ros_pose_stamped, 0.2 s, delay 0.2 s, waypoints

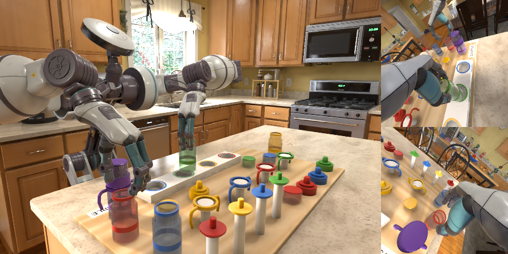R 770 -386 151, -1 0 -100, 99 14 -1, 66, tips 21 14 153, 34 101 155, 9 101 154. L 665 -65 148, 0 0 -100, -59 81 0, 40, tips 22 -27 153, 33 -86 155, 8 -88 155. Base. Camera 1218 -667 373, -65 73 -21, 74 67 0
right_pose: {position: {x: 0.7703, y: -0.3859, z: 0.1513}, orientation: {x: -0.656, y: -0.755, z: 0.004, w: 0.004}}
right_gripper: {position: 0.0664}
right_thumb: {thumb_x: 0.0215, thumb_y: 0.0145, thumb_z: 0.1532}
right_index: {index_x: 0.0336, index_y: 0.1012, index_z: 0.1546}
right_middle: {middle_x: 0.0088, middle_y: 0.1014, middle_z: 0.1545}
left_pose: {position: {x: 0.6645, y: -0.0648, z: 0.1479}, orientation: {x: 0.311, y: -0.950, z: 0.000, w: 0.000}}
left_gripper: {position: 0.0398}
left_thumb: {thumb_x: 0.0216, thumb_y: -0.0268, thumb_z: 0.1531}
left_index: {index_x: 0.0334, index_y: -0.0862, index_z: 0.1545}
left_middle: {middle_x: 0.0084, middle_y: -0.0877, middle_z: 0.1551}
base: {forward: 0.0000, left: 0.0000, turn_left: 0.000}

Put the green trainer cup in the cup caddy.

right_pose: {position: {x: 0.7712, y: -0.3858, z: 0.1532}, orientation: {x: -0.656, y: -0.755, z: 0.003, w: 0.004}}
right_gripper: {position: 0.0663}
right_thumb: {thumb_x: 0.0216, thumb_y: 0.0141, thumb_z: 0.1532}
right_index: {index_x: 0.0336, index_y: 0.1014, index_z: 0.1546}
right_middle: {middle_x: 0.0088, middle_y: 0.1016, middle_z: 0.1545}
left_pose: {position: {x: 0.6562, y: -0.0755, z: 0.1494}, orientation: {x: 0.252, y: -0.968, z: 0.002, w: 0.003}}
left_gripper: {position: 0.0253}
left_thumb: {thumb_x: 0.0235, thumb_y: -0.0496, thumb_z: 0.1481}
left_index: {index_x: 0.0325, index_y: -0.0756, index_z: 0.1524}
left_middle: {middle_x: 0.0083, middle_y: -0.0738, middle_z: 0.1494}
base: {forward: -0.0005, left: 0.0004, turn_left: 0.000}
